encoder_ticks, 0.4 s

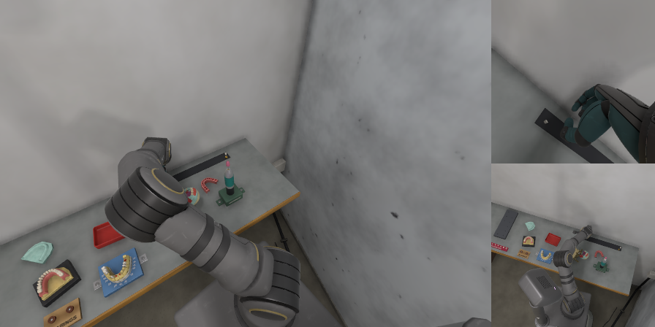R joints -41 44 -50 97 53 23 -23, 594 11 83, -1 -2 -100, 98 -20 -1, 8, tips 14 25 90, 15 54 92, 5 36 62. Torso joints 537. Base. Head -39 48. Camera 1 109 689, 52 -43 -74, -63 -78 0
1585,2543,1483,3148,2646,2308,1790,8,14,25,90,15,54,92,5,36,62,537,0,0,2048,1603,2589

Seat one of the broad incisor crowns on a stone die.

1563,2642,1482,3144,2674,2256,1932,8,14,24,90,15,54,92,5,36,62,537,0,0,2048,1604,2589
